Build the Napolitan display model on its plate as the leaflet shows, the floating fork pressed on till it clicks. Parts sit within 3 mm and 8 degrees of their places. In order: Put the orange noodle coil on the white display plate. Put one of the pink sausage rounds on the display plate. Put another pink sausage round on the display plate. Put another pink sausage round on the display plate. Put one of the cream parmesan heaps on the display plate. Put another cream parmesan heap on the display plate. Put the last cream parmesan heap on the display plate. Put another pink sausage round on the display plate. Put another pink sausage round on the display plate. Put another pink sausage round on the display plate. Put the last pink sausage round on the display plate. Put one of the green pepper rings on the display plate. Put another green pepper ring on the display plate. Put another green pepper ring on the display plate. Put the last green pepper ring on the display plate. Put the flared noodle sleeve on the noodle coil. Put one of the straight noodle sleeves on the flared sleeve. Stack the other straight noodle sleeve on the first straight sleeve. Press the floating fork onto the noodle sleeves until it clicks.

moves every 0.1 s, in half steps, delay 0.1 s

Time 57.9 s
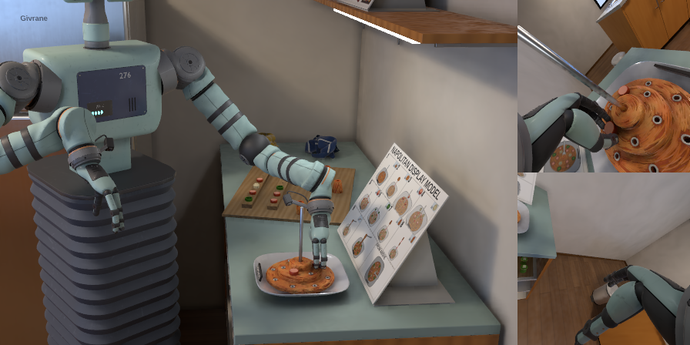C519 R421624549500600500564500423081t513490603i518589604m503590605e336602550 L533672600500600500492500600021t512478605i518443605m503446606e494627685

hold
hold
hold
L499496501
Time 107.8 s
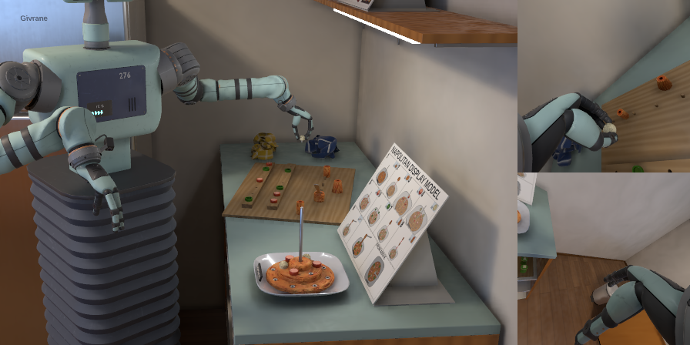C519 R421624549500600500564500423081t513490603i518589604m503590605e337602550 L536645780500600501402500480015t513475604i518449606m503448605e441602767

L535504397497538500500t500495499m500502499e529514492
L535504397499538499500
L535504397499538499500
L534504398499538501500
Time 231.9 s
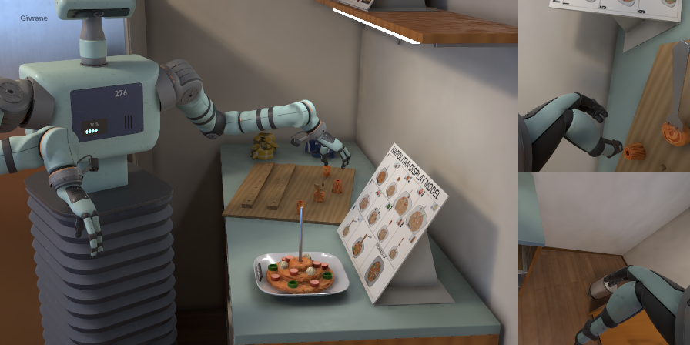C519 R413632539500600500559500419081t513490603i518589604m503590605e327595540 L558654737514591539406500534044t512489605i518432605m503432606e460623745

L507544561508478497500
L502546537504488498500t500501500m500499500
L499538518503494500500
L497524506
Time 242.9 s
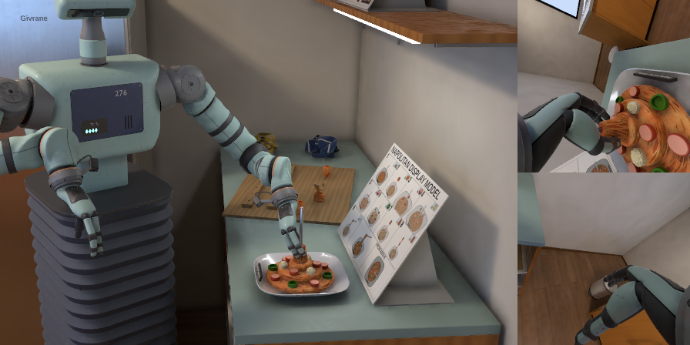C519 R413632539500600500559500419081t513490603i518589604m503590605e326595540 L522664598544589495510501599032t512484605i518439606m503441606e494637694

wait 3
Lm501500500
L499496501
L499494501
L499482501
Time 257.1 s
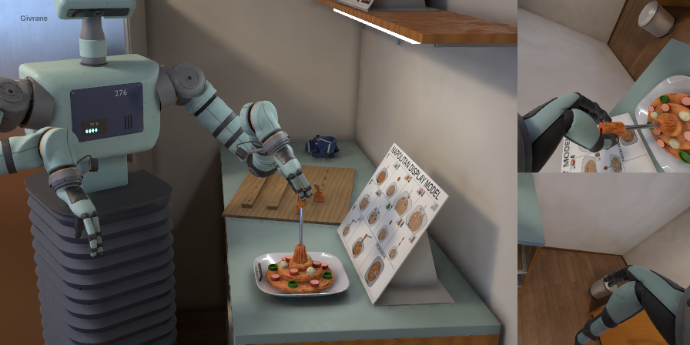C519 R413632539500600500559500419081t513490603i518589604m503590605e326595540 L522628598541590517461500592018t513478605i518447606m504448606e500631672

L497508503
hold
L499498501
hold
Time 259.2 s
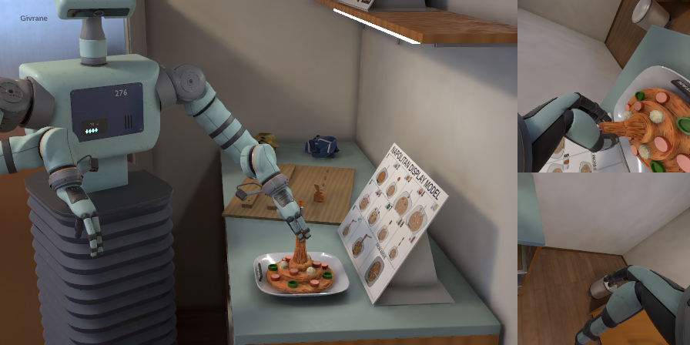C519 R413632539500600500559500419081t513490603i518589604m503590605e326595540 L522654598541590517461501592019t513478605i518447606m504447606e496636683

Lt500502500i500498500m500498500
Lt500502500i500498500m500497500
Lt500503500i500497500m500497500
Lt500507500i500491500m500492500
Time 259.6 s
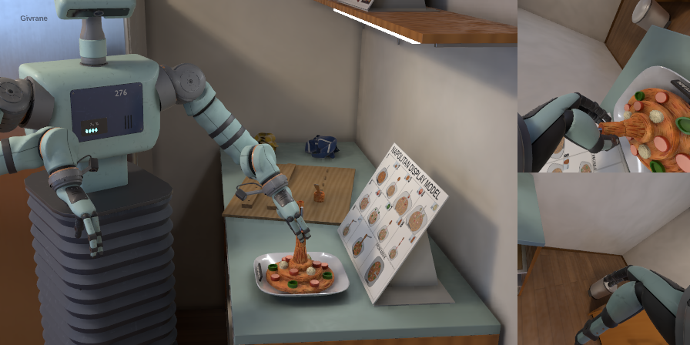C519 R413632539500600500559500419081t513490603i518589604m503590605e326595540 L522654598541590517461501592024t512480605i518444606m504444606e495636683

Lt500504500i500493500
Li500495499
hold
hold
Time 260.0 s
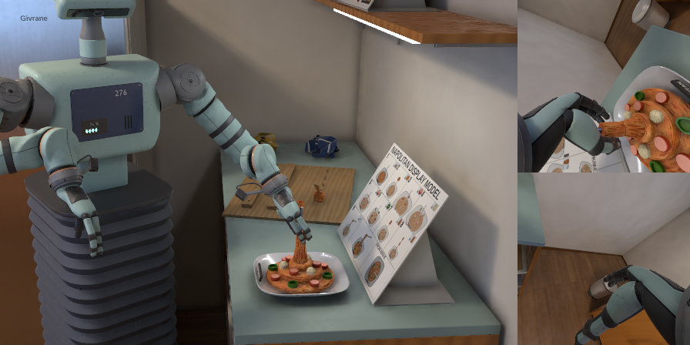C519 R413632539500600500559500419081t513490603i518589604m503590605e326595540 L522654598541590517461500592034t512484605i518438606m504437606e495636683

hold
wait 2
L501488501
L501474501
L517466511500494500500
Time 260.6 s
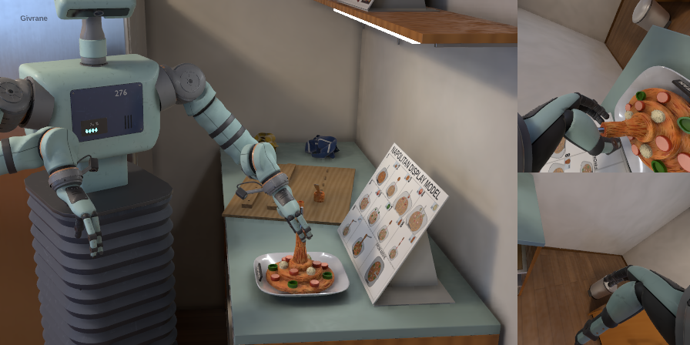C519 R413632539500600500559500419081t513490603i518589604m503590605e326595540 L522652598541590517461500592035t512484605i518437605m504437606e496636682

L549466523500486500500
L564476545500478500500
L560492571500472500500
L541506592501470499500
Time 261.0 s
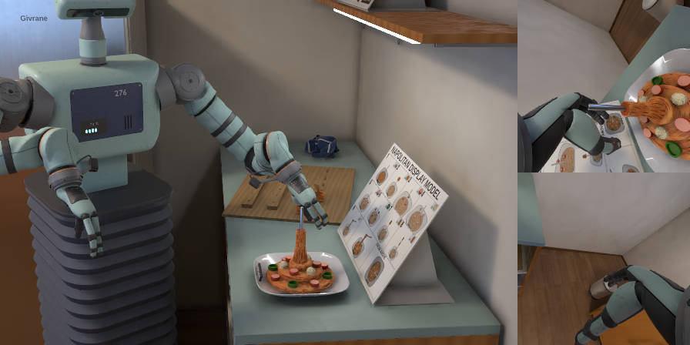C519 R413632539500600500559500419081t513490603i518589604m503590605e326595540 L533647606538590522449500586035t512484605i518437605m504437606e498634683

L516512604503470497500e482508570
L499512608501470499500e472510575
L489514607501472499500e462512574
L483516607501472499500e456510574
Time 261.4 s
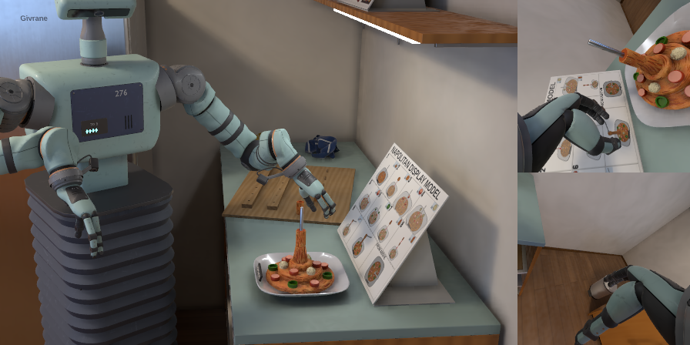C519 R413632539500600500559500419081t513490603i518589604m503590605e326595540 L536650629533590530432500573035t512484605i518437605m504437606e494635699

L483516607501472499500
L485516608503472500500
L485516608503472500500
L482516608503474500500
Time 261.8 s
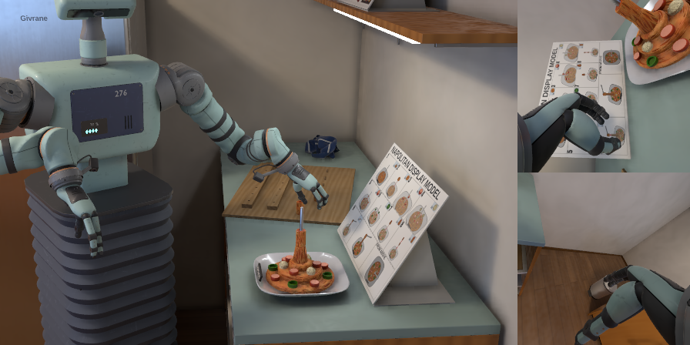C519 R413632539500600500559500419081t513490603i518589604m503590605e326595540 L532655655525589537417501555035t512484605i518437605m504437606e481636720

L480518607503474500500e444482570
L483518607503472500500e442478566
L483516607503472500500e439476561
L483518604503474500500
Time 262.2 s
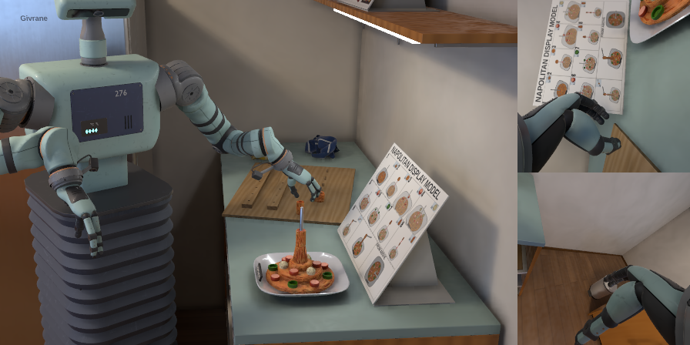C519 R413632539500600500559500419081t513490603i518589604m503590605e326595540 L529658676518589542408500539035t512484605i518437605m504437606e471633732

L485518603503474500500
L487518591501476499500i500499500
L489520574501482499500
L489518553503488500500e473480521
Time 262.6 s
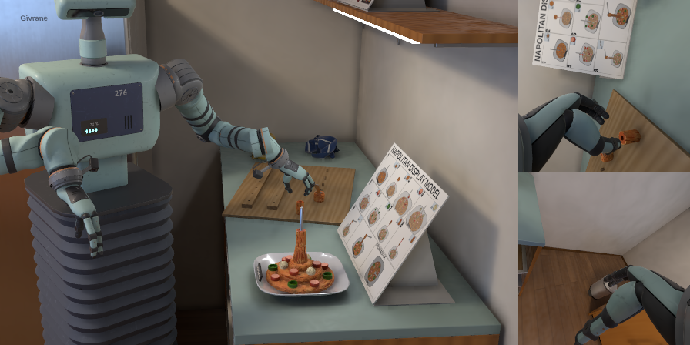C519 R413632539500600500559500419081t513490603i518589604m503590605e327595540 L526663697510589545402500522035t512484605i518437605m504437606e457627743

L493516531503492500500
L498512514
hold
L499498501
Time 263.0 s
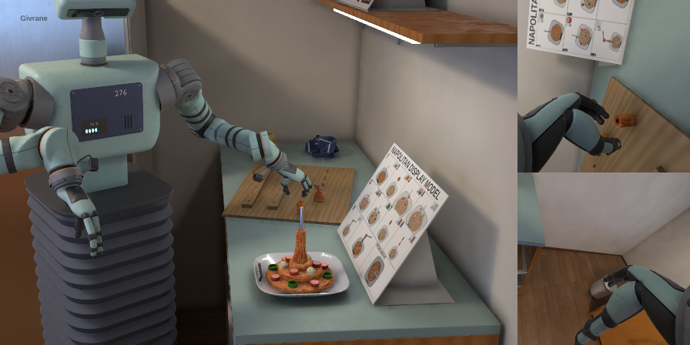C519 R413632539500600500559500419081t513490603i518589604m503590605e327595540 L525667704508588547401500517035t512485605i518436605m504437606e453624746

hold
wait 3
L500496497
hold
L500498500
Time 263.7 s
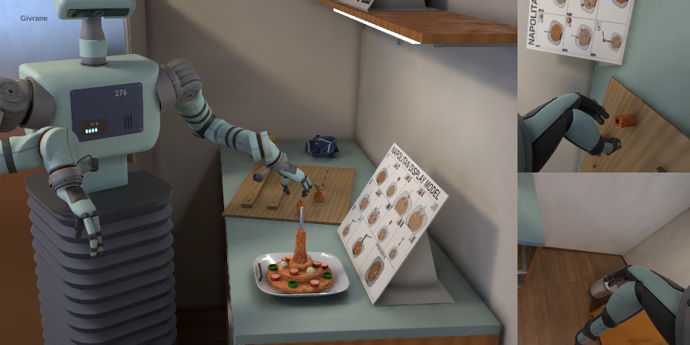C519 R413632539500600500559500419081t513490603i518589604m503590605e327595540 L525666703508588547402500517035t512485605i518436605m504437606e453624746

hold
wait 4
L508510500
L520524499i500501500
L518532498
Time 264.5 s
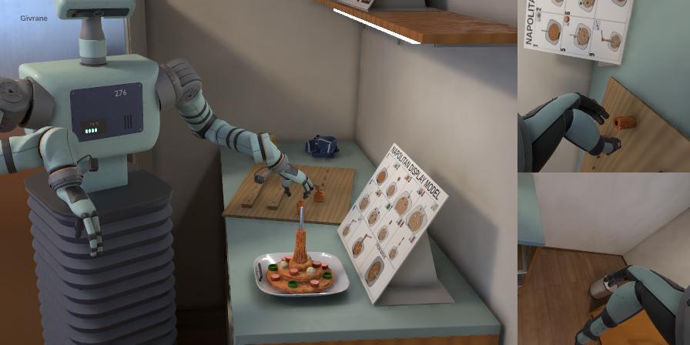C519 R413632539500600500559500419081t513490603i518589604m503590605e327595540 L528670703508588547401500517035t512485605i518436605m504437606e455625745

L508532500
L501526501
L500520500
L499510499
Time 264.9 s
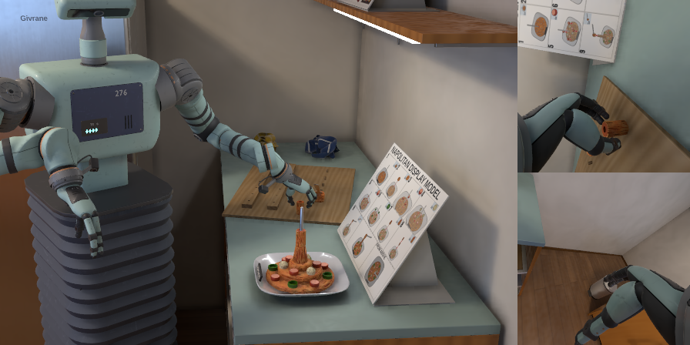C519 R413632539500600500559500419081t513490603i518589604m503590605e327595540 L529676703508588547401500517035t512485605i518437605m504437606e455626744

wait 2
Lt500497500i500502500m500504499
Lt500495500i500504500m500506499
Lt500495500i500504500
Lt500495500i500504500m500505500
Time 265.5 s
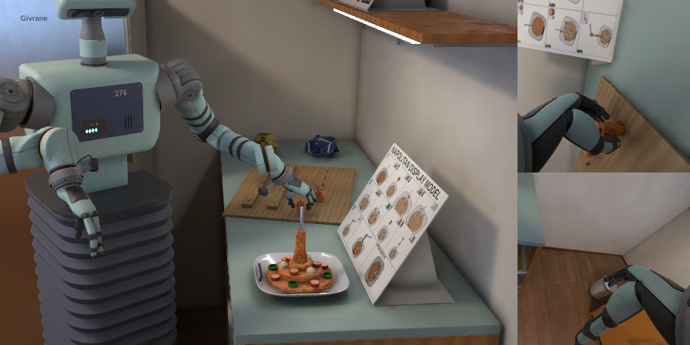C519 R413632539500600500559500419081t513490603i518589604m503590605e327595540 L529677703508588547402500517029t512482605i518440605m504441605e455627743

Lt500495500i500504500m500504500
Lt500495500i500504500m500504500
Lt500495500i500504500m500505500
Lt500501500i500504500m499500500
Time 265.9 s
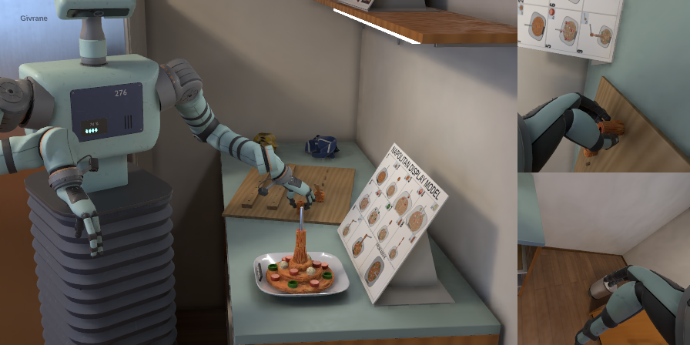C519 R413632539500600500559500419081t513490603i518589604m503590605e327595540 L529677703508588547402500517020t512477605i518444605m504445605e455627743

Lt500498499i500501500
Lt501493498i500502499m500501499
L499496501
L499488501t501495499
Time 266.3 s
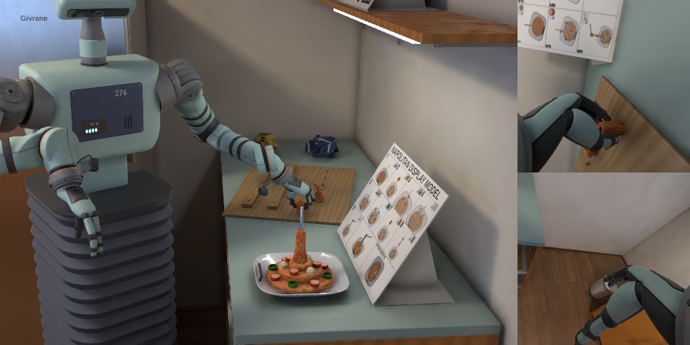C519 R413632539500600500559500419081t513490603i518589604m503590605e327595540 L529677703508588547402500517019t512477604i518445605m503445605e455627743

L499478501e503492506
L499472501e505492507
L498468496e504494504
L495460479500510500500
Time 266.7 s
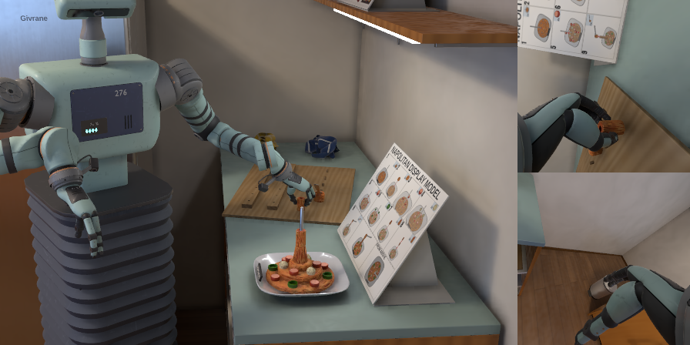C519 R413632539500600500559500419081t513490603i518589604m503590605e327595540 L529672703508588547402500517018t513476604i518444605m503445605e456625744

L494450459500520500500
L493450442500528500500
L491452430500532500500
L490458425500534500500t500496499i499503499
